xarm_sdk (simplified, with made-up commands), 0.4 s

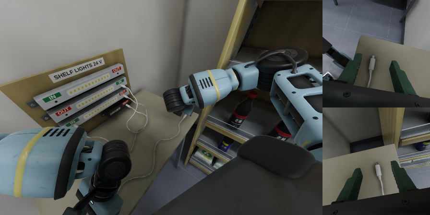R 518 -358 75, 30 -60 -74, -90 -43 -1, 55. L 280 128 69, -29 60 -74, 90 44 0, 53. Base. Camera 185 -38 501, 65 -34 -68, -47 -88 0
right.set_servo_cartesian([517.7, -358.1, 75.1, -179.5, -42.3, -64.6])
right.set_gripper_position(423)
left.set_servo_cartesian([279.8, 127.9, 69.2, 179.9, -42.1, 116.2])
left.set_gripper_position(411)
base.move(0.0, 0.0, 0.0)

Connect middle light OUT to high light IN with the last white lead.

right.set_servo_cartesian([520.7, -363.2, 55.1, -179.5, -42.3, -64.6])
right.set_gripper_position(260)
left.set_servo_cartesian([277.7, 129.2, 51.2, 180.4, -41.8, 115.9])
left.set_gripper_position(264)
